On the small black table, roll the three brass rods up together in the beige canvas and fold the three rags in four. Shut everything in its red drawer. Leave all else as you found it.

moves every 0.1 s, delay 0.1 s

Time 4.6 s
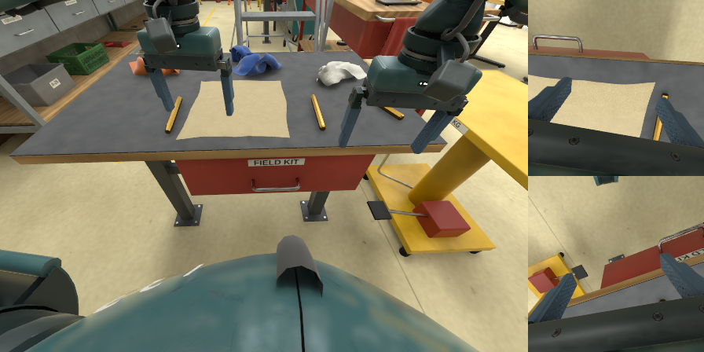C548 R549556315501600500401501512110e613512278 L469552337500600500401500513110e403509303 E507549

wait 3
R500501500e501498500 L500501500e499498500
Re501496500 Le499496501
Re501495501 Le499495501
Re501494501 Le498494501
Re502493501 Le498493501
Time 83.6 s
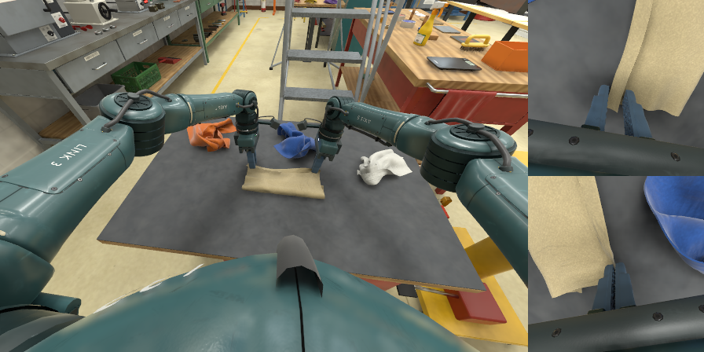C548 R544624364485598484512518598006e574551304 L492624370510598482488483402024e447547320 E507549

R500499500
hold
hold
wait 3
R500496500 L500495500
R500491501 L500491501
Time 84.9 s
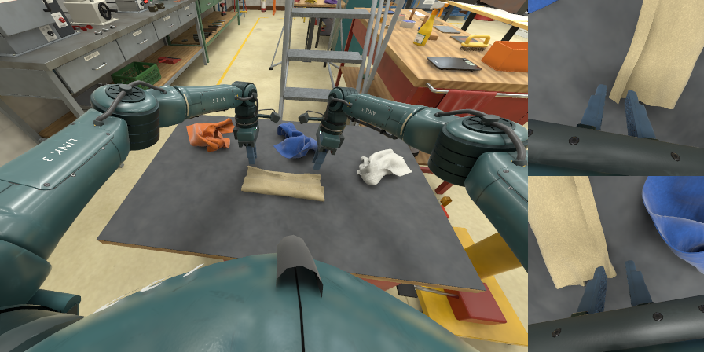C548 R544618365485598484512517598027e575547304 L492618370510598482488483402026e445544320 E507549

R499497484504500499540 L498498484504500500540
R499499480504500499540 L498500480504500500540e473485499
R498500479504500499500e526489491 L498499480504500500533
R499500480504500499500 L498500480504500500500
R499499480504500499500 L497500480505500499500
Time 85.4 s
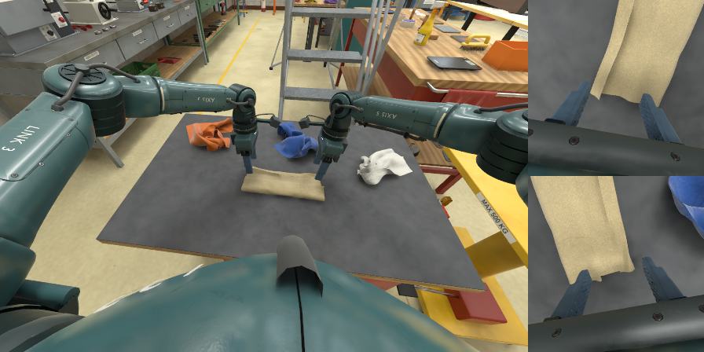C548 R543616356487599492513510599072e588542300 L491616361510599489488490401070e434537320 E507549

R498499480504500499500 L498500480504500499500
R498500479504500499500 L498499480504500499500
R499500480504500499500 L498500480504500500500
R499499482504500499500 L498500482504500500500
R499499488 L499500489
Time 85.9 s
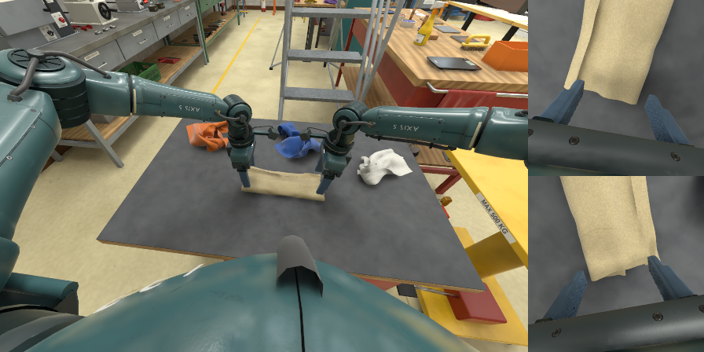C548 R542616344489599501513501599080e600538294 L490616349511599498488499401080e423531318 E507549

L500500496501500500500
hold
hold
R500505500500500500496 L500504500500500500496
R500510500 L500510500
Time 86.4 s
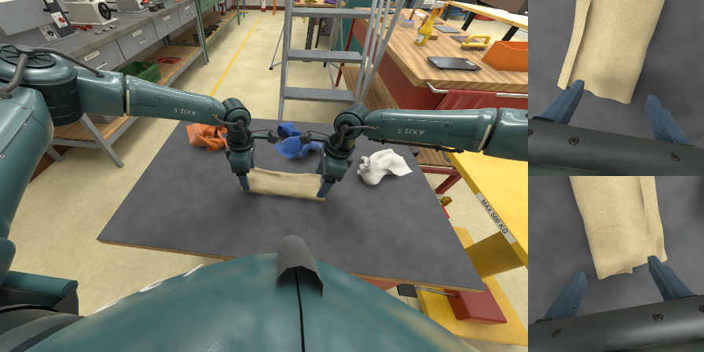C548 R542616343490599501513500599077e600538294 L489617348511599499488500401080e423531317 E507549

R500513499 L500512501
R499512499 L500512500
R499511499 L500512500
R500511500 L500511500
R500510500 L501509500
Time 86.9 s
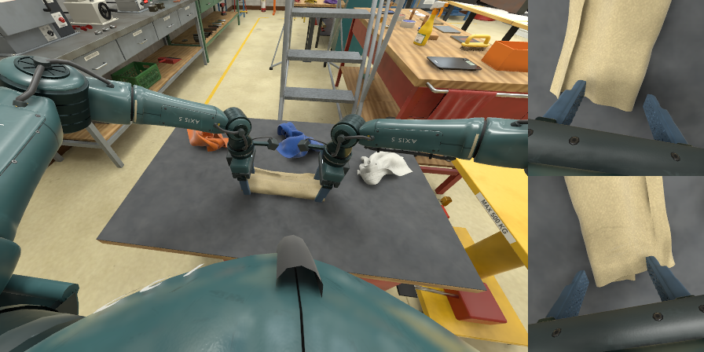C548 R542623343490599501513500599076e599541295 L490623348511599499488500401076e424535318 E507549

R500508500 L501506500
R500506500 L500505500
R500505500 L499505500
R500503500
hold
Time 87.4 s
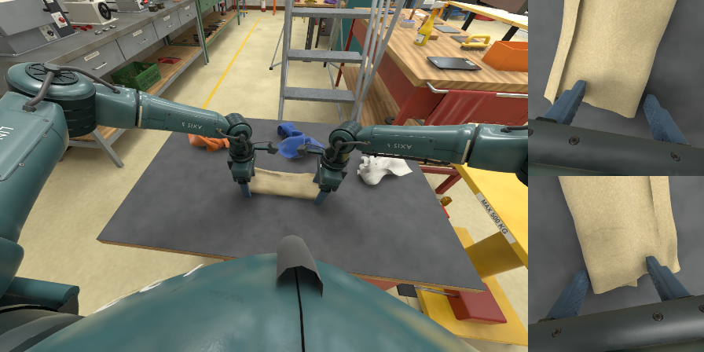C548 R542626343489599501513500599076e599543295 L490625349511599499488501401076e424536318 E507549

hold
R500502499500500500490 L500501500499500500490
hold
hold
hold
R501502499499500500490 L500501499500500500490
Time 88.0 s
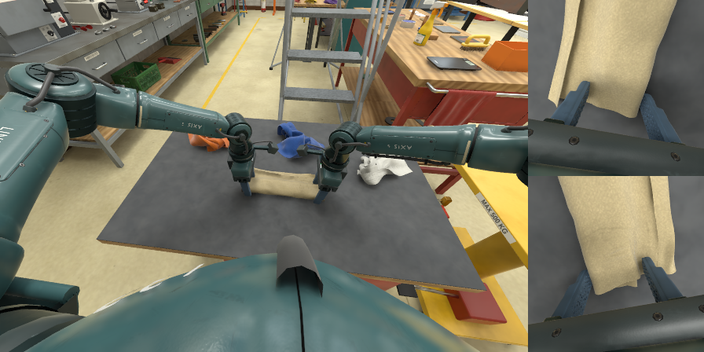C548 R542626343490599502513499599066e599543295 L490625349511599499488500401066e424536318 E507549

hold
hold
hold
R500502499499500500490 L500501500500500500490
hold
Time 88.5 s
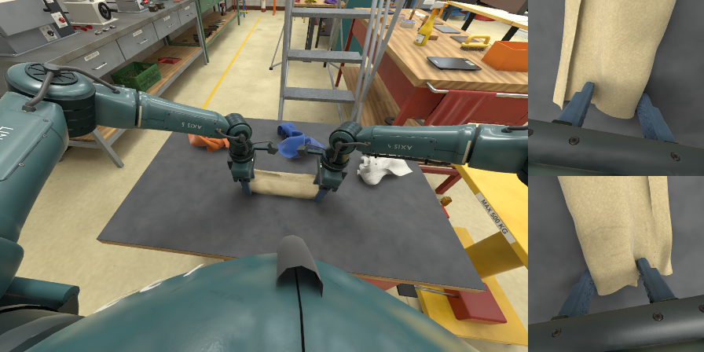C548 R542626343490599502513499599056e599543295 L490625348511599499488501401056e424536318 E507549

hold
hold
R500502499499500500490 L500501500499500500490
hold
hold
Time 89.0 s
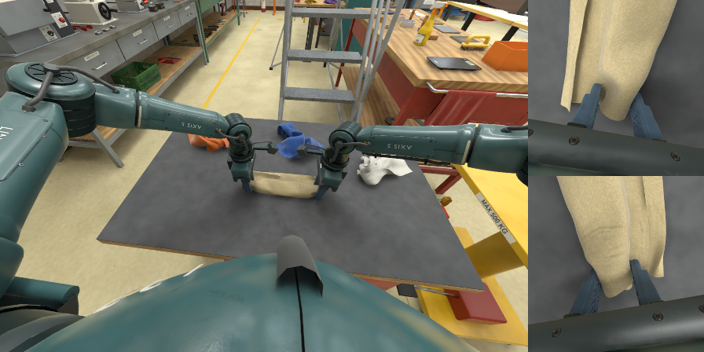C548 R542626343490599502513500599037e599543295 L490625349511599499488500401036e424536318 E507549

hold
R500502499499500500490 L500501500500500500490
hold
hold
hold
R500502500500500500490 L500501500499500501490
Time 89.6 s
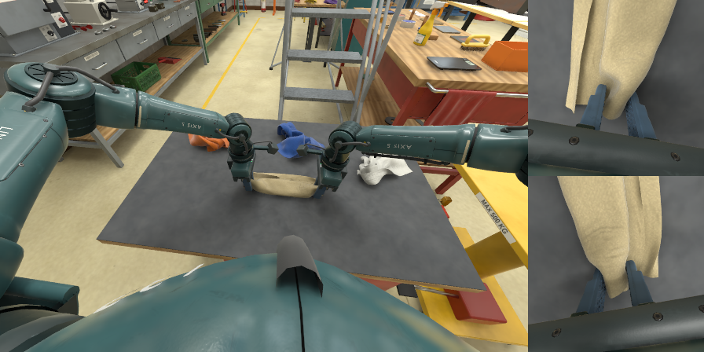C548 R542626343490599501513500599027e599543295 L490625349511599499488501401027e424536318 E507549

hold
L500501500500500500500
hold
hold
hold
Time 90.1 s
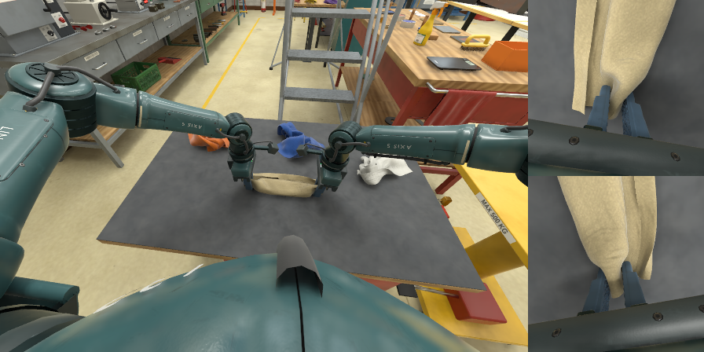C548 R542626343490599502513499599017e599543295 L490625349510599499488500401017e425536318 E507549

R501502499499500500492 L500501500500500500492
R501502499499500500492 L500501500500500500492
R500502499499500500492 L500501500500500500494
L500501500499500500495
R501502499500500500495
R501502499 L499502500500500500500
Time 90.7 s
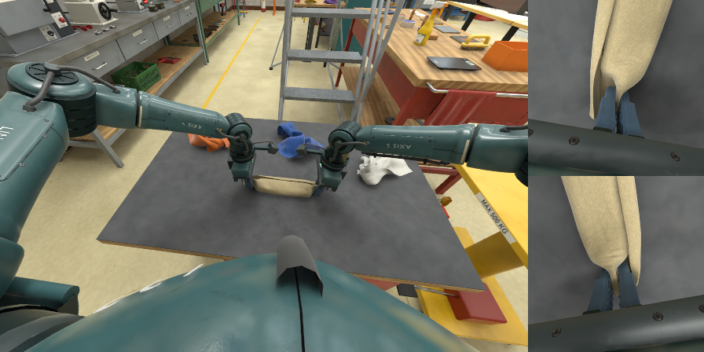C548 R542626343490599502513500599009e599543295 L490625349511599499488500401004e425536318 E507549

hold
L499501500500500500490
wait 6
R501500499 L499499500
R501497499 L500497500
R500495500 L500495500
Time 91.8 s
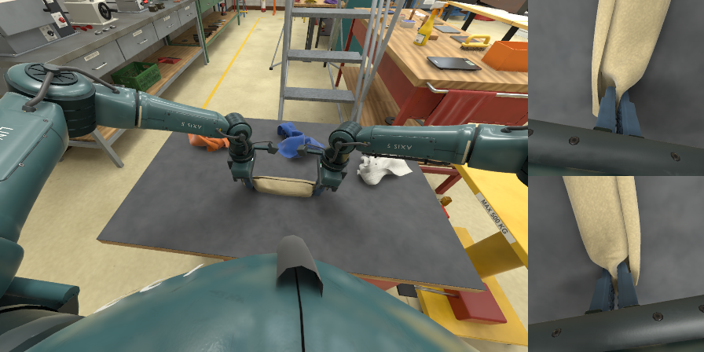C548 R542626343490599502513500599006e599543295 L490625348511599499488500401004e424536318 E507549

R500494500 L500494500
R500494500 L500494501
R500494500 L500493500
R499491498 L500491498
R499488496 L500489496
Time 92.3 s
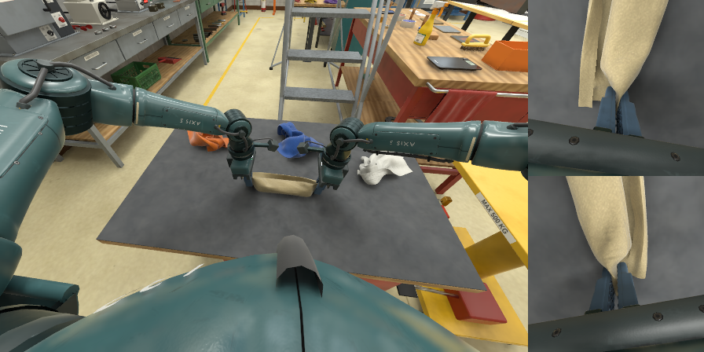C548 R542623342490599501513500599006e599541294 L490622348511599499488500401004e424535318 E507549

R500487495 L500487495
R500487495 L500485495
R500486495 L499485495
R499487495 L499487494
R499488495 L500488495e497489498
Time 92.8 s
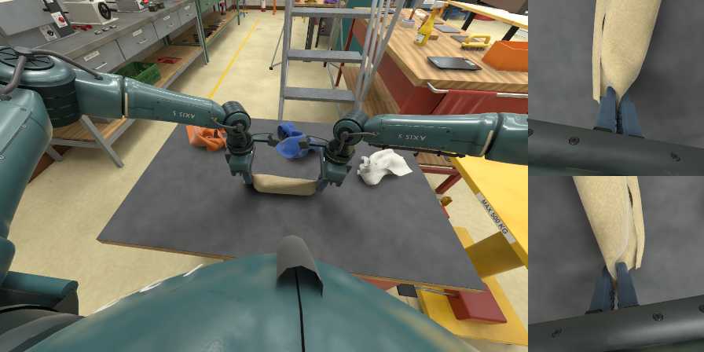C548 R541616340490599502513500599006e602537293 L489615345510599499488500401004e421530317 E507549

R500488494 L500488495
R500488494 L499487494
R500489495 L499488494
R500493497 L499492497
hold
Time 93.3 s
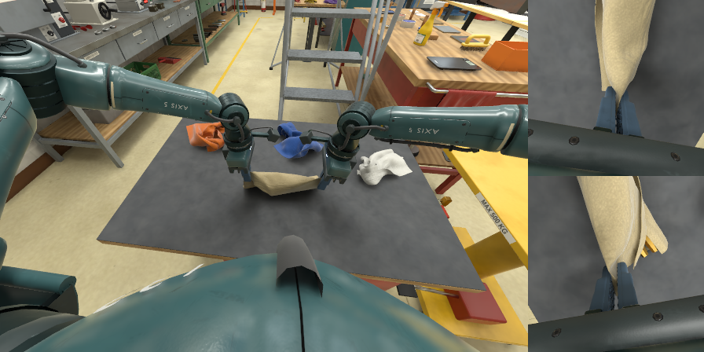C548 R541610337490599502513500599006e603535292 L489610343511599499488500401004e420526316 E507549

R500499500
hold
hold
hold
R500504499 L500504504
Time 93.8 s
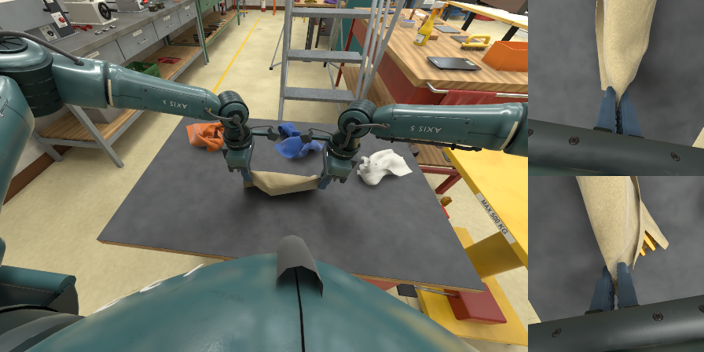C548 R541610337490599502513500599006e603534292 L489609343510599499488500401004e419526316 E507549

R500508499 L500508508
R500510499 L500510510
R500509499 L500509509
R500509499 L500510509
R500509499e499503501 L500510510
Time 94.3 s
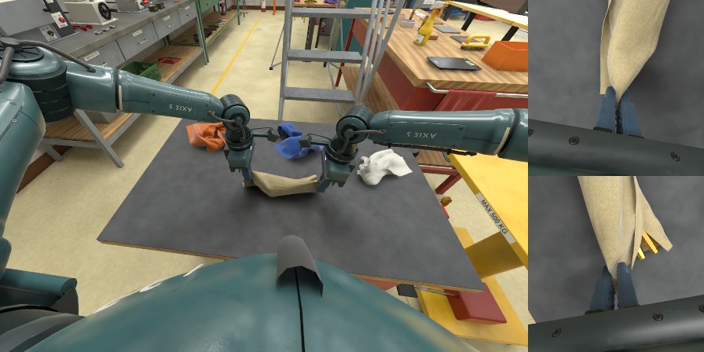C548 R541614337490599502513500599006e603536292 L489613346511599499488500401004e421529317 E507549

R500510499e499502501 L500510508
R500509499e499501501 L500509506
R500508499 L500509506
R500508499 L500509506
R500509498 L500508506
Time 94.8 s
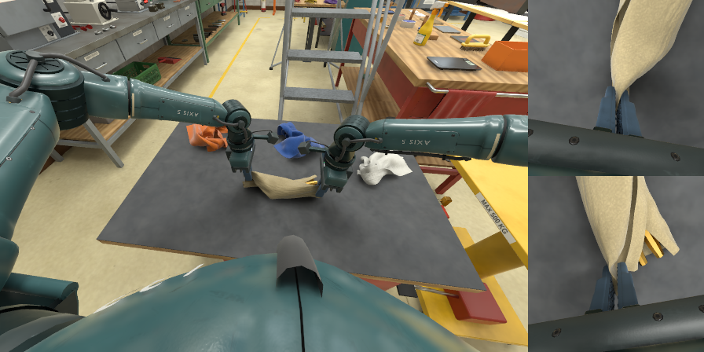C548 R541618336490599502513500599006e602537293 L489619351511599499488500401004e424533318 E507549

R500508498 L501508506
R500508498 L501509505
R500509499500500500539 L500510505500500500540
R500506500 L499506504500500501540
L500502501500500501539
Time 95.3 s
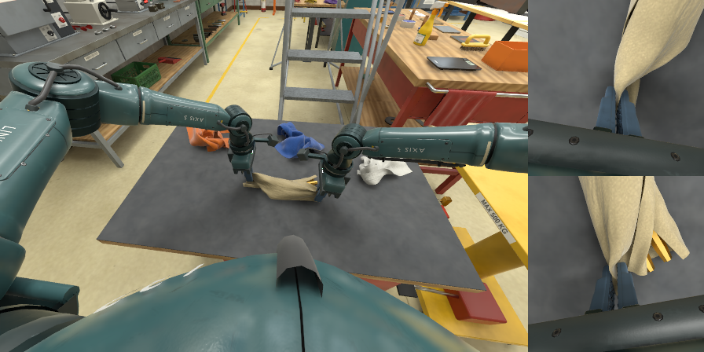C548 R541623335490599502513500599009e602540293 L490623354511599499488500401006e426537318 E507549

hold
hold
hold
hold
hold
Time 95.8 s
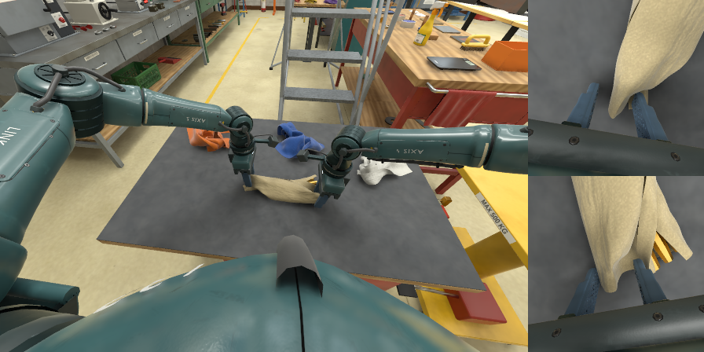C548 R541624335490599502513500599045e602540293 L490624354510600499488500401045e427537319 E507549

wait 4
R500499500 L499499500
R501494499 L498493501
R503488499 L497487501
R503484500 L497484500
R503484500 L497484500
R503485499 L497484500
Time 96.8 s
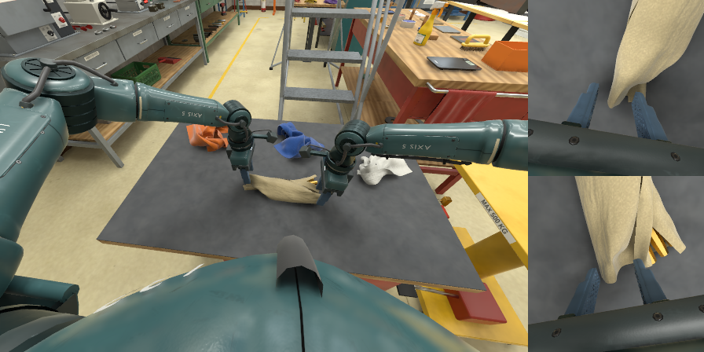C548 R542619335490599502513500599045e603538292 L489619354510600499487500401045e425534318 E507549

R504485500 L496485501
R507486503 L493486502
R510488506 L490488503
R512489507 L489488505
R512490507 L490489504
